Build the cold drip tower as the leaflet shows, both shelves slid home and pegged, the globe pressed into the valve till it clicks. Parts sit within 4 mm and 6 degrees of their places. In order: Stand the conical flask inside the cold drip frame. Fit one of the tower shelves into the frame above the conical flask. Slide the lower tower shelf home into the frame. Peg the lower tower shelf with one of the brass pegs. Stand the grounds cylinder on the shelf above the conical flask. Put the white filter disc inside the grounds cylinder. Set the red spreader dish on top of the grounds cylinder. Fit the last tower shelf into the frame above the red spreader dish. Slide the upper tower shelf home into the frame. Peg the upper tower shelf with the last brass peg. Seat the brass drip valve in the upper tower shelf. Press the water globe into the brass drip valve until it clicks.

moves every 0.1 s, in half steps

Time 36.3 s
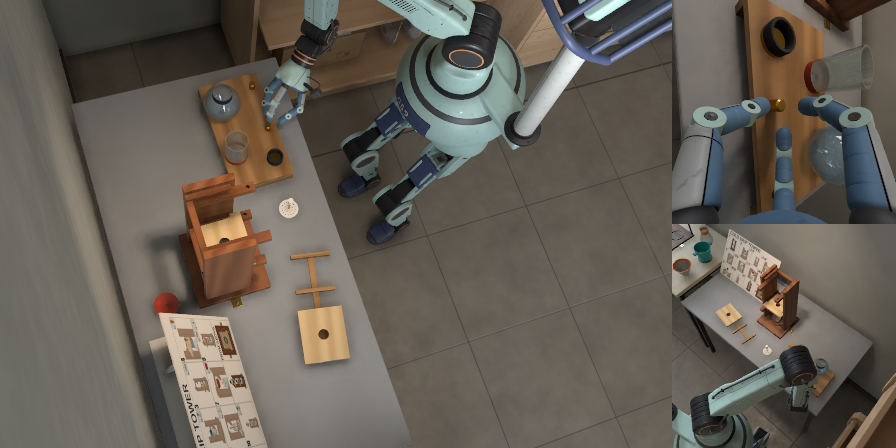C569 R528966478461564434409463517033t500475647i521512647m479512647e553838512

R487526473
R488524475
R490516483
R494506494
hold
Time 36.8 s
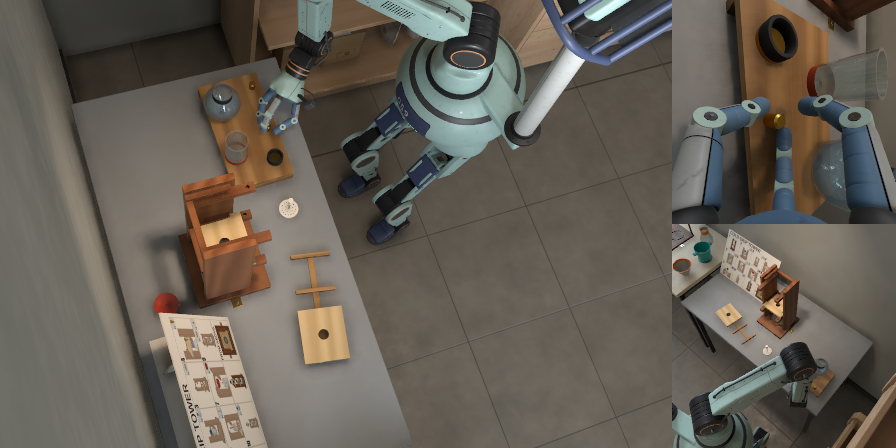C569 R525970473461564434409462517033t500475647i521512647m479512647e550843507

Rt500503500i498499500m502499500
Rt500513500i489494500m510494500
Rm510494500
Rt500504498i496497498m504497498
Rt500505497i494496496m508495496
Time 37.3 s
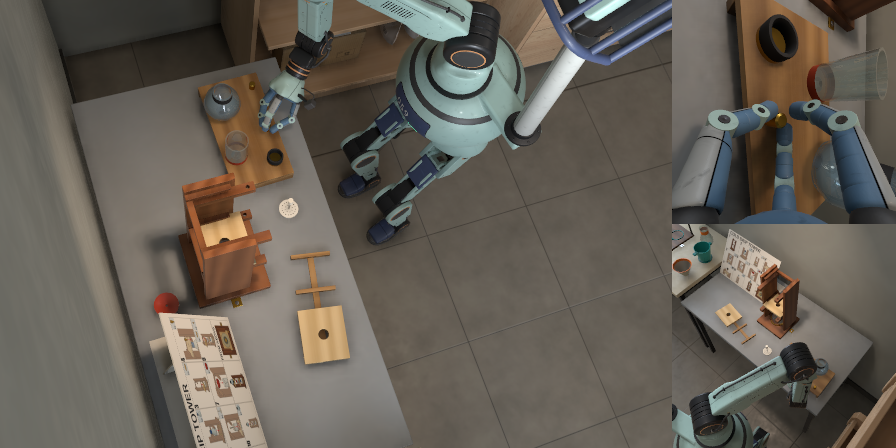C569 R525970473461564434409462517016t500484647i513507646m485509647e550843507

Rt500506496i494497496m508494495
hold
Ri497498499
hold
Rm506493497
hold
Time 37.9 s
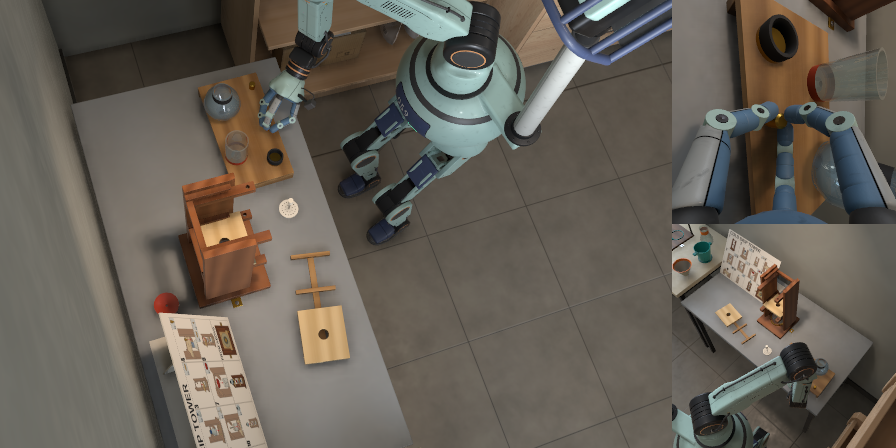C569 R525970473461564434409462517011t500485646i508505643m487509646e550843507

hold
R498480497501500497500
R496456493
R486436480503500494500m505492496
R473426462505502488500
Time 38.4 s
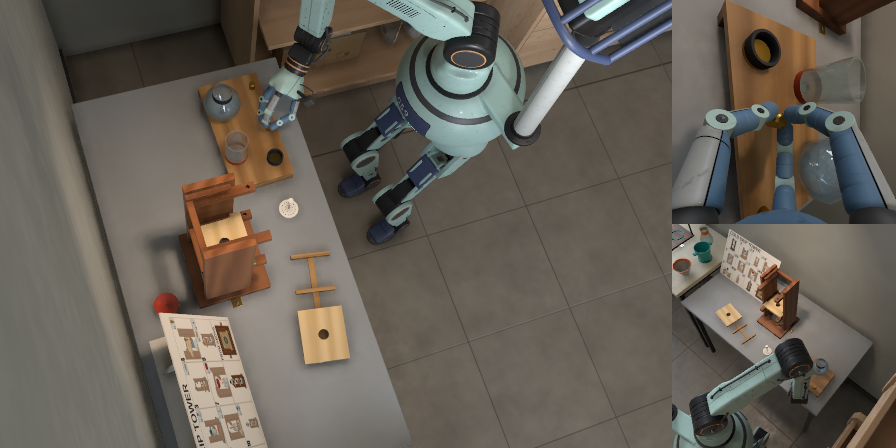C569 R524961471463566435408465517011t500485646i508504643m487509647e555833504

R469420451507504484500
R469416446509506483500
R470418444511508487500
R469424442513510490500
R468430437514512492500
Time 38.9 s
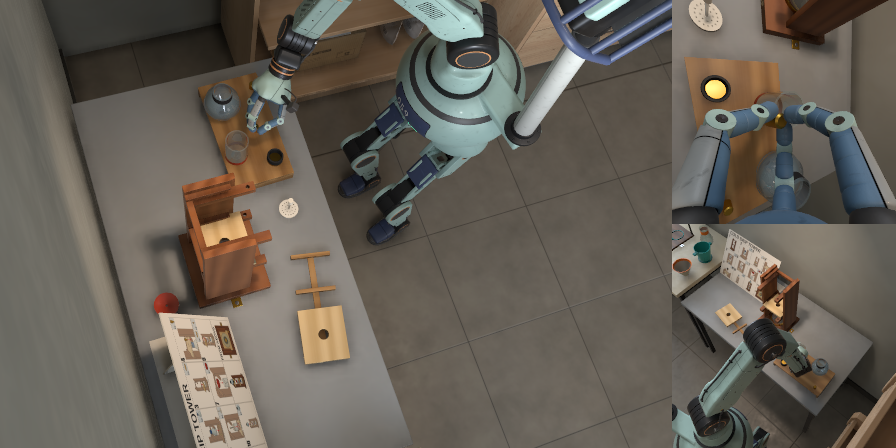C569 R515940457468576444405476520011t500485646i508504643m486508646e572813489

R469438435511512496500
R471444434510514497500
R476450435511516498500
R484460437510516501500
R490468439510516501500
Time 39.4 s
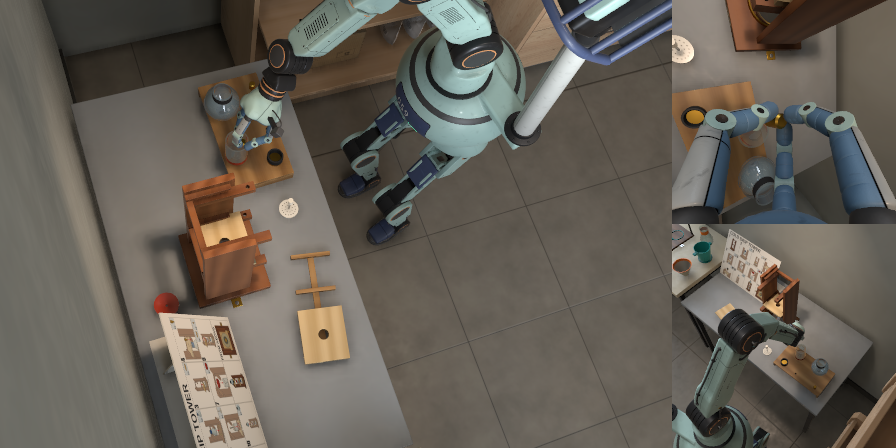C569 R508926439464583457408475530011t500485646i508504643m486508646e584806479

R496476445509516504500t500505498i498500499m505491496
R500482449507516508500
R505488453504514507500
R509496456504514507500
R510504466504512507500
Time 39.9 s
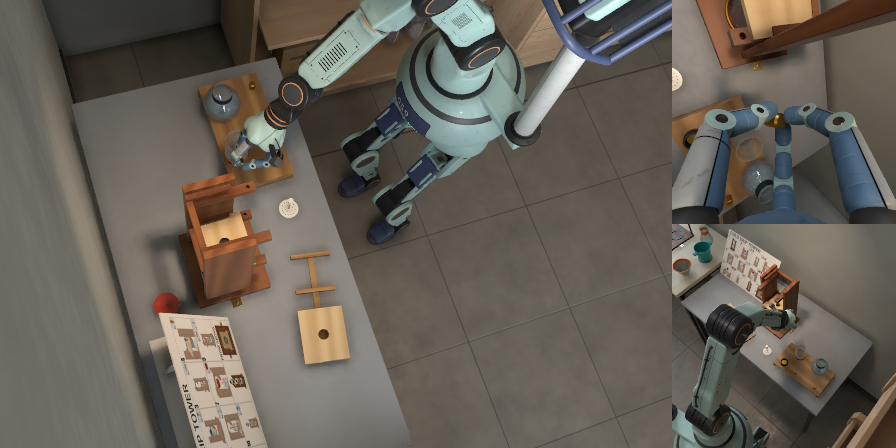C569 R508922426454583469414468540011t500484646i507505643m486507646e589805472

R509504476501508506500i500499499
R509504479499506505500
R510508481497504506500
R515516478496504509500e500508484
R522522478494506513500e489504474
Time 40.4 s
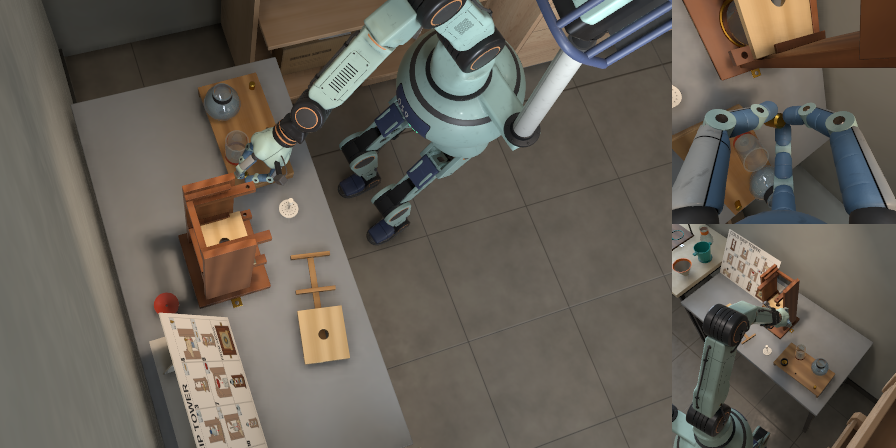C569 R511924421448581473419463545011t500484646i507504642m486507646e591807469

R520526463487506514500
R523546464485502511500
R525522467479498512500
R525514463477496511500
R508518463481496507500
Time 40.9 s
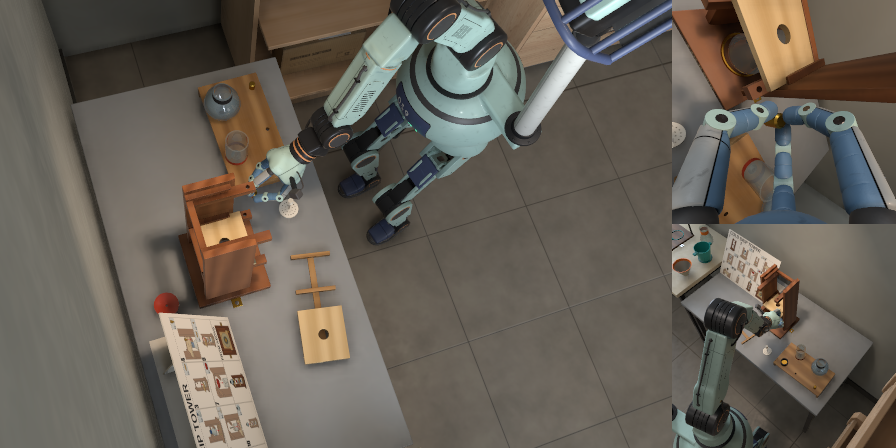C569 R517930411438568462424461552011t500484646i507504642m486507646e587810461

R493522467488496503500
R480524474
R475524480
R482514489i500500501m506493496
hold
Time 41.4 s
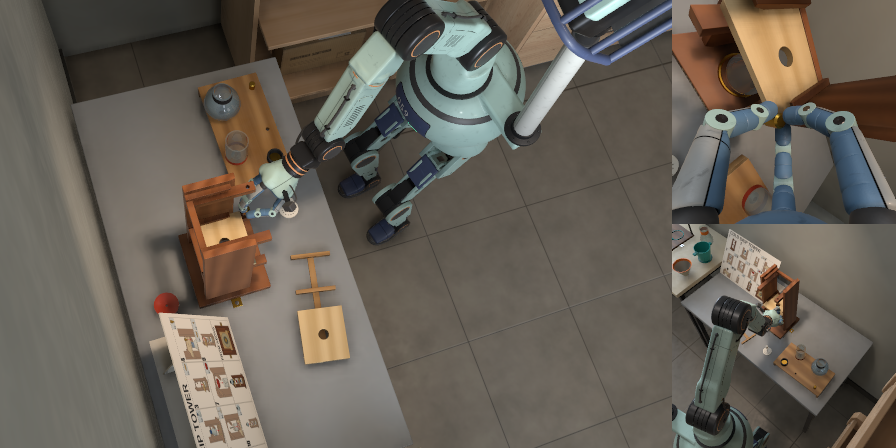C569 R512936404438566457424463553011t500484646i507504642m486507646e581817456

hold
hold
hold
R500502500499500503500
R500506500
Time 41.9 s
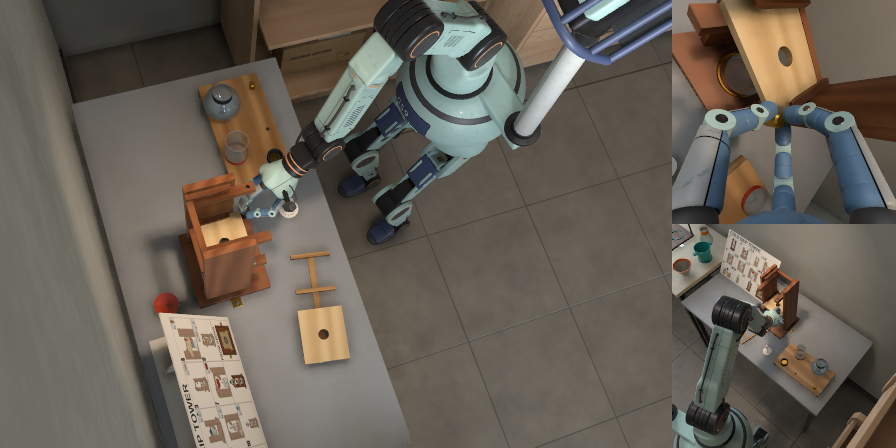C569 R512936404437565457424462553011t500484646i507504643m486507646e581817456

R499508498
R499508498
R500508500
R500508500
R500508500
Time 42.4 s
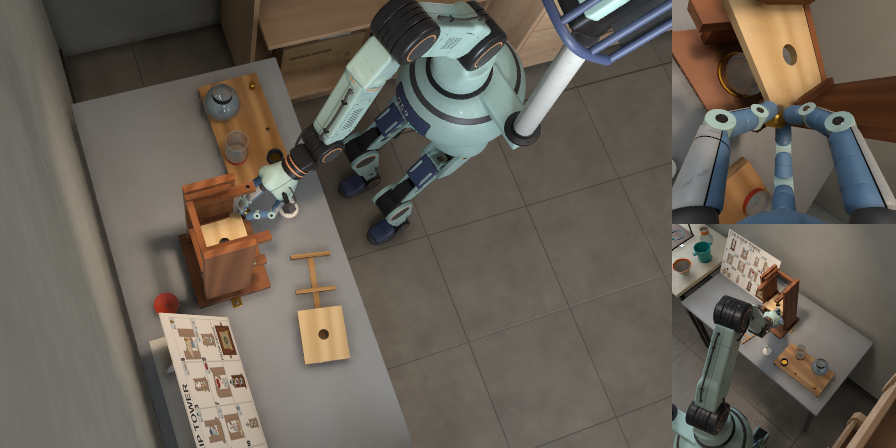C569 R512938404437565457424462553011t500484646i507504643m486507646e580818455

R500510500
R500510500
R500508500
R500504500
hold
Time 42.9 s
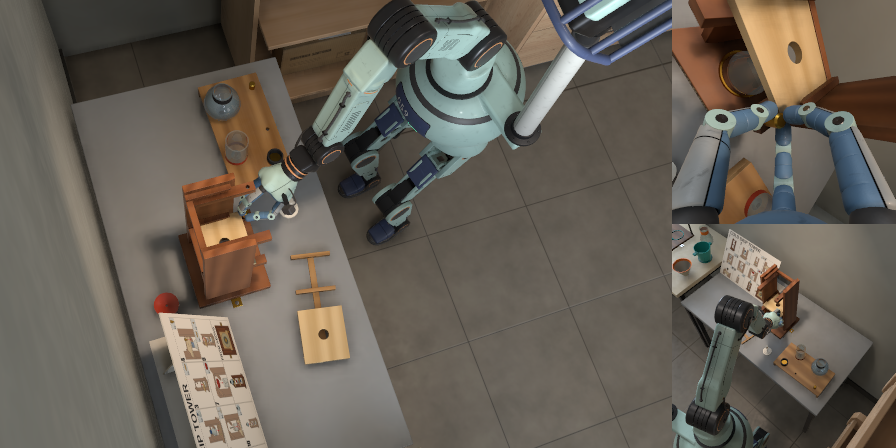C569 R512940404437565457425462553011t500484646i507504643m486507646e579820454

Ri500499499m506494496
hold
R500500500t500504498m504496497
Rt500501499i500500501m501498499
Rt500499500i501501501m499500500
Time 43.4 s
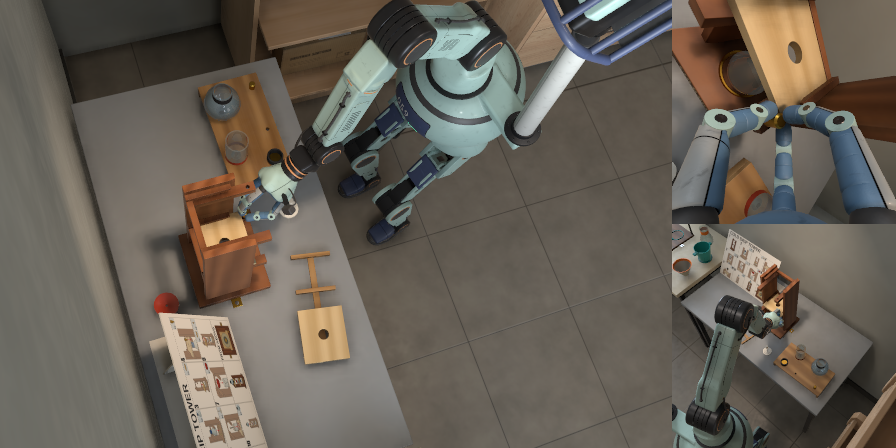C569 R512940404437565457424462553012t500483646i508504643m485508646e578820454

Rt500497500i503502501m497501500
Rt500495500i505503500m496502500
Rt500494500i508505502m495503500
Rt500496500i508505502
Ri507505502m498502500
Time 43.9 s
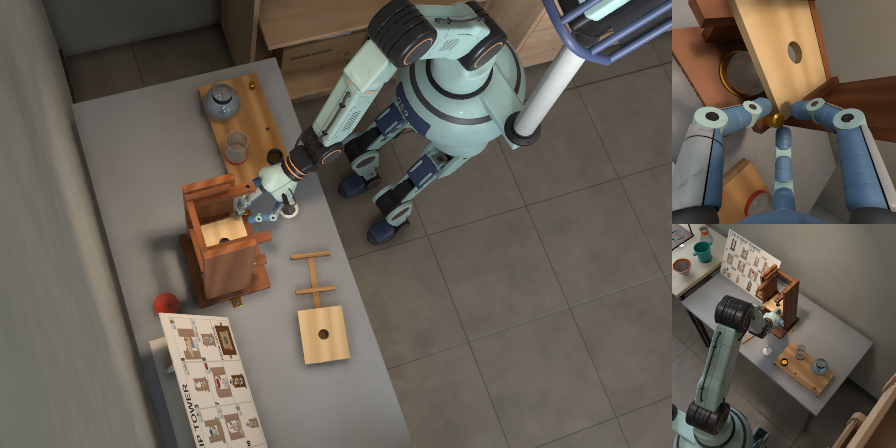C569 R512940404437565457424462553027t500477647i516509645m480511646e578820454

R504498502i505503502
R517482513
R530468524500502500500t500494500i507504501m495503500
R532478530498508501500t500482500i517510500m484509500
R522498534496516505500t500473500i525514500m476514500
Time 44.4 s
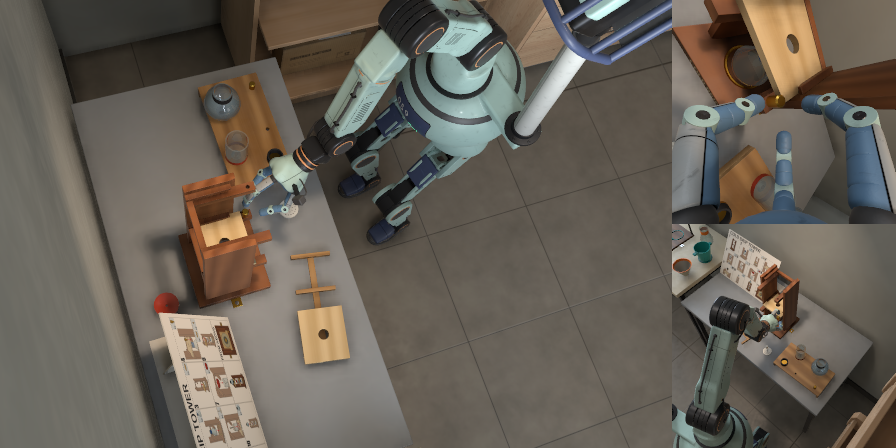C569 R518936410435564459427462557052t500465647i529517647m471517647e583815457

R511512535495522507500
R506522538494524510500
R505528541495528515500t500496500
R506532545496532516500
R507530544497532518500
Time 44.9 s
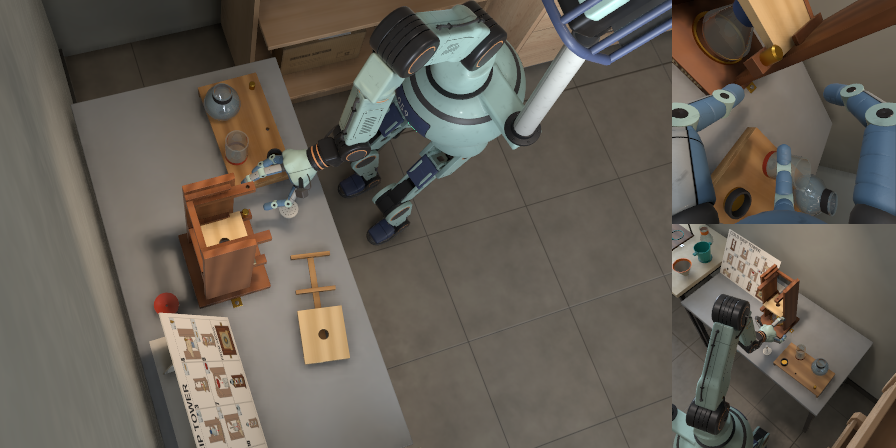C569 R519942422419553475449458575088t500448647i545525647m455526646e580822450

R510528545498532520500
R513526550499532522500
R515522549500530523500
R518520550498530524500
R520518553499530526500
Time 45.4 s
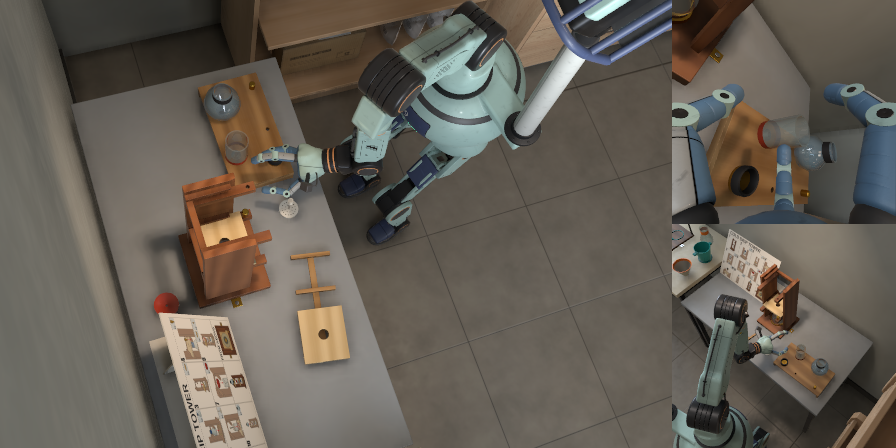C569 R523948436406534500482452586088t500448647i545526647m455526646e577837437

R522516554501530525500
R522514554501528525500
R521512548501524522500
R517508537501520518500
R509504520501512509500
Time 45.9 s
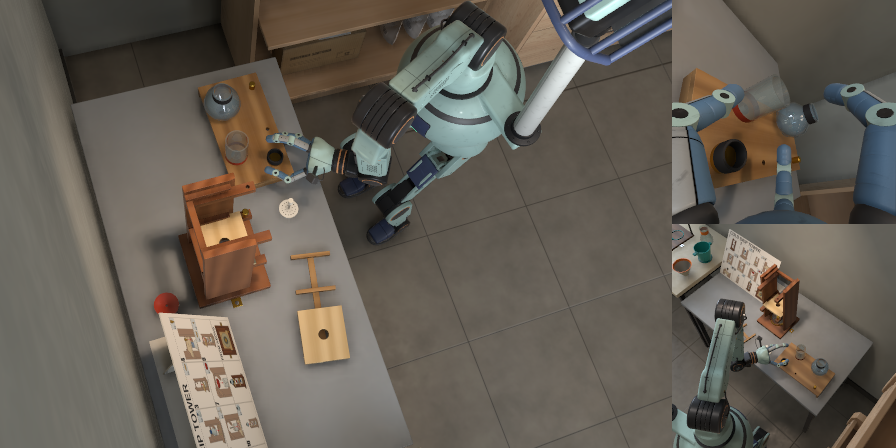C569 R528950449403515521511450586088t500448647i545526647m455526646e576854428

hold
hold
R500500500
R496502500
R474506506
R450510513
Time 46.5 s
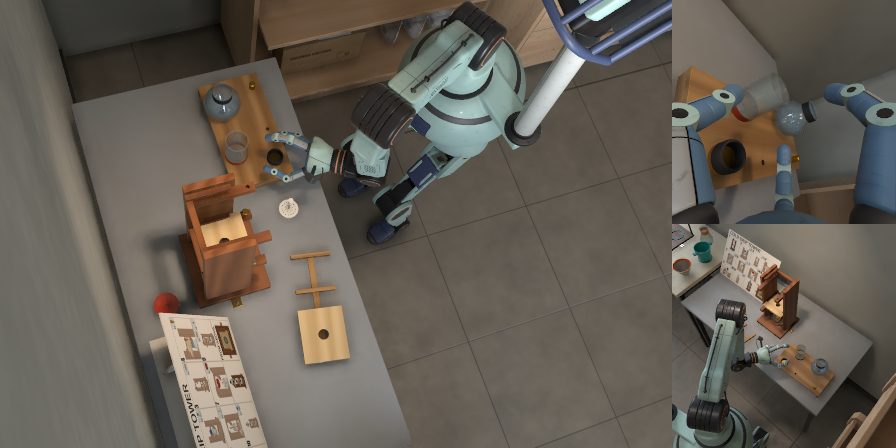C569 R526950450403514522512450586088t500448647i545526647m455526646e575855429

R437512516
R438512513
R449510511
R459510510
R463508508
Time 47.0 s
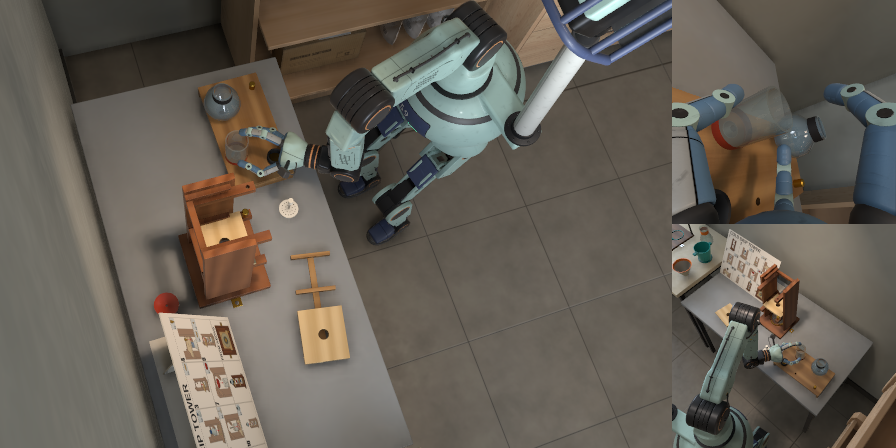C569 R511954454404514522512450586088t500448647i545526647m455526646e565858438

R466506506
R480504505
hold
hold
Rt500506500i495497500m505497500
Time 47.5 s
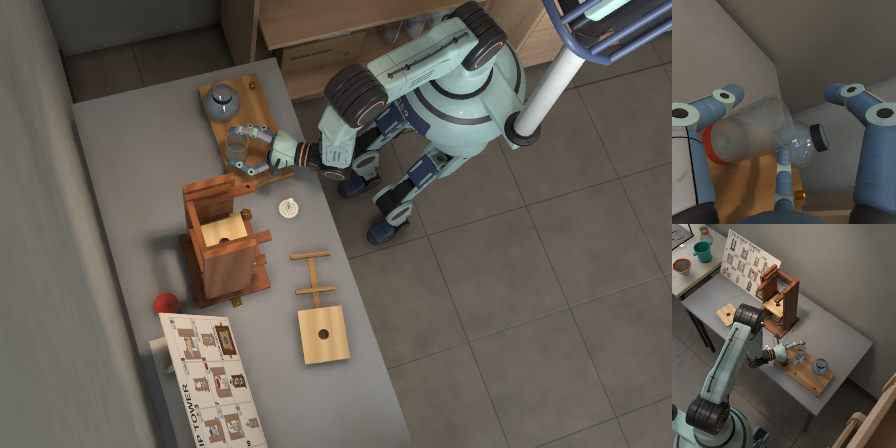C569 R506955455404515522512450586088t500448647i545526647m455526646e563858440

Rt500512500i489494500m511494500
Rt500512500
Rt500512500i489494500m510494500
Rt500502500i498499500m502499500
Rt500503499i496498499m506496499
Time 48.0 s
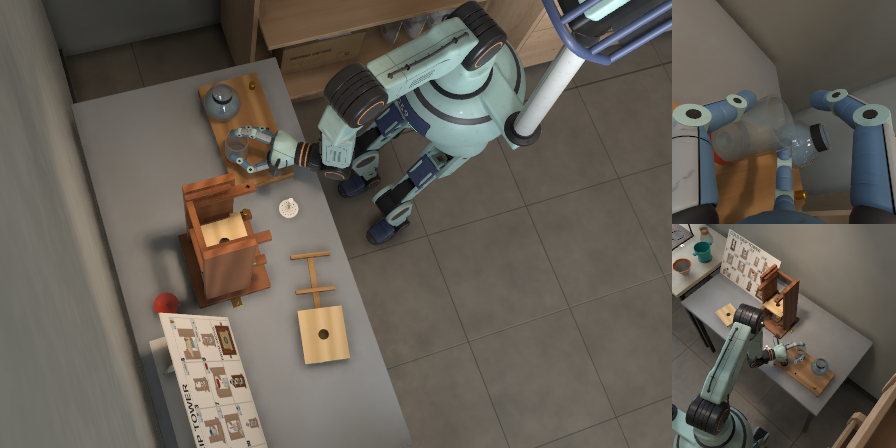C569 R506955455404515522512450586064t500460647i533519647m464521647e563858440

Rt500506498i493496498m510493498
Rt500508497i492495497m511493497
Rt500511498i491495498m512492497
Rt500511498m512491497
Rm511490497
